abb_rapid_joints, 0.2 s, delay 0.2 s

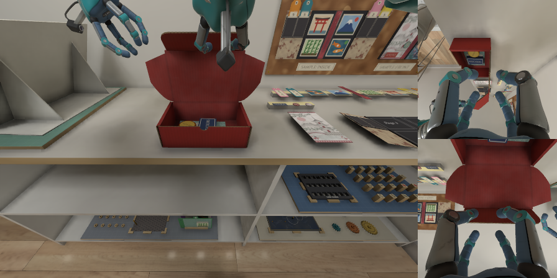R joints 73 22 -64 115 14 -108 39, 499 -21 1052, 88 -1 -48, 34 72 61, 47, tips 0 -30 123, 30 0 123, 0 30 123, -30 0 123. L joints 71 41 -40 60 99 -90 -106, 590 188 1024, -1 -57 -82, 71 57 -41, 46, tips 0 30 123, 30 0 123, 0 -30 123, -30 0 123. Torso joints 451. Base. Head 0 38. Camera 163 0 1056, 79 0 -62, 0 -100 0
T_ROB_R: MoveAbsJ [72.8,21.7,-63.9,114.8,14.0,-107.9,38.8], vmax, fine, tool0;
T_ROB_R: g_MoveTo 46.7;
T_ROB_R: Set_thumb [0.0,-30.0,122.8];
T_ROB_R: Set_index [30.2,0.0,123.3];
T_ROB_R: Set_middle [0.0,30.1,123.0];
T_ROB_R: Set_ring [-30.3,0.0,123.3];
T_ROB_L: MoveAbsJ [70.6,41.0,-40.2,60.0,98.5,-89.9,-106.2], vmax, fine, tool0;
T_ROB_L: g_MoveTo 45.9;
T_ROB_L: Set_thumb [0.0,29.8,122.9];
T_ROB_L: Set_index [30.0,0.0,122.8];
T_ROB_L: Set_middle [0.0,-29.6,123.1];
T_ROB_L: Set_ring [-29.9,0.0,122.8];
Set_torso [451.0];
Set_base [0.0,0.0,0.0];
Set_head [-0.1,38.0];

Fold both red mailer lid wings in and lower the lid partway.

T_ROB_R: MoveAbsJ [67.9,45.8,-53.1,126.8,42.3,-89.4,11.7], vmax, fine, tool0;
T_ROB_R: g_MoveTo 46.8;
T_ROB_R: Set_thumb [0.0,-30.1,122.8];
T_ROB_R: Set_index [30.3,0.0,123.2];
T_ROB_R: Set_middle [0.0,30.5,122.7];
T_ROB_R: Set_ring [-30.8,0.0,123.2];
T_ROB_L: MoveAbsJ [70.2,41.1,-40.2,60.7,98.1,-89.1,-106.3], vmax, fine, tool0;
T_ROB_L: g_MoveTo 46.3;
T_ROB_L: Set_thumb [0.0,30.0,123.0];
T_ROB_L: Set_index [30.4,0.0,122.9];
T_ROB_L: Set_middle [0.0,-29.9,122.6];
T_ROB_L: Set_ring [-30.2,0.0,122.9];
Set_torso [452.0];
